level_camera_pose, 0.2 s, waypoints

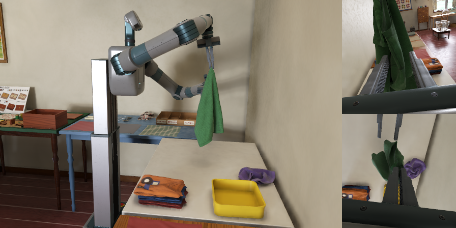R 238 100 1682, 18 98 -2, 98 -18 -11, 4. L 228 278 1754, -12 9 -99, -99 0 12, 46. Base. Camera 1472, 0 22 98, 100 -2 0
R559525671518598498598482489004 L557569688488509401401500512046 B500500500

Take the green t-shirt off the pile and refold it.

R559525671518598498598482489001 L556570683488509401401500512046
